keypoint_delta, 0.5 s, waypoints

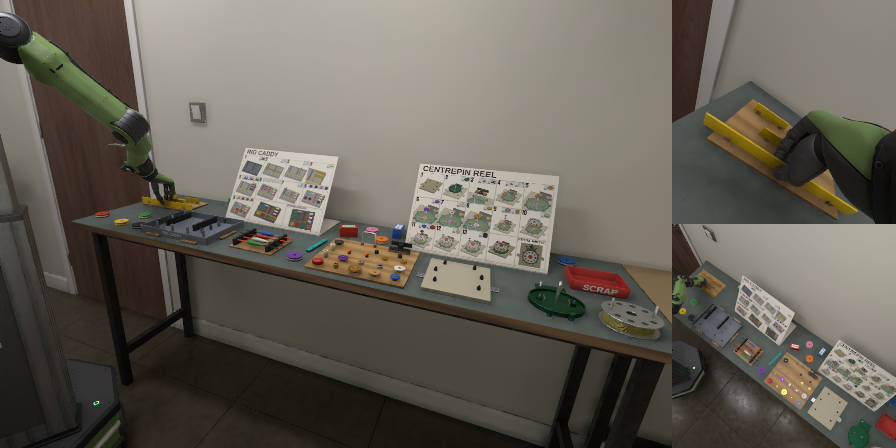R -724 424 1489, 3 100 7, 37 -7 93, 8, tips 15 35 124, 24 58 126, 6 58 125, -10 40 66. Base. Camera 455, 1 32 95, 100 -3 0

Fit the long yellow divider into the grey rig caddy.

R500500500503499508497500493t500507500i500493499m500495499r500500499 B500500500
